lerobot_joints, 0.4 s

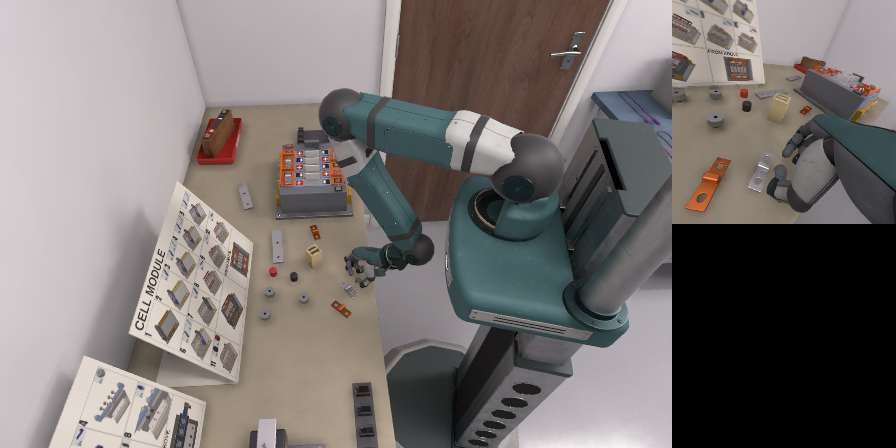R joints 16 84 136 -82 36, 349 -50 13, 28 29 -92, 72 -70 0, 6, tips 18 32 106, 18 63 108, 6 43 74. Torso joints 845. Base. Camera 244 579 936, 16 -65 -74, -97 -22 -1
{"j1.pos": 16.1, "j2.pos": 83.7, "j3.pos": 135.6, "j4.pos": -82.3, "j5.pos": 36.3, "grip.pos": 7, "thumb_x.pos": 18.1, "thumb_y.pos": 31.7, "thumb_z.pos": 106.1, "index_x.pos": 18.0, "index_y.pos": 62.9, "index_z.pos": 107.9, "middle_x.pos": 6.1, "middle_y.pos": 43.2, "middle_z.pos": 74.0, "t1.pos": 844.5, "forward.pos": 0.0, "left.pos": 0.0, "turn_left.pos": 0.0}

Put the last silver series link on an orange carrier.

{"j1.pos": 15.9, "j2.pos": 84.0, "j3.pos": 135.3, "j4.pos": -82.3, "j5.pos": 36.4, "grip.pos": 7, "thumb_x.pos": 18.1, "thumb_y.pos": 31.9, "thumb_z.pos": 106.7, "index_x.pos": 18.1, "index_y.pos": 62.2, "index_z.pos": 107.8, "middle_x.pos": 6.0, "middle_y.pos": 43.2, "middle_z.pos": 74.1, "t1.pos": 844.6, "forward.pos": 0.1, "left.pos": 0.0, "turn_left.pos": 0.0}
